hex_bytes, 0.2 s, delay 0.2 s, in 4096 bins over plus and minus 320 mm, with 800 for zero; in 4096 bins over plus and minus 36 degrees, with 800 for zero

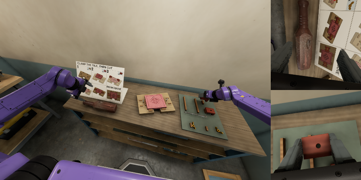R 535 543 439, 11 82 56, 98 0 -19, 55. L -319 442 390, 4 92 39, 33 -38 87, 94. Base. Camera 647, 0 73 68, 100 0 0

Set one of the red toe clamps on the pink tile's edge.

7F76CB7D6852808782848800800800800800800000800800800
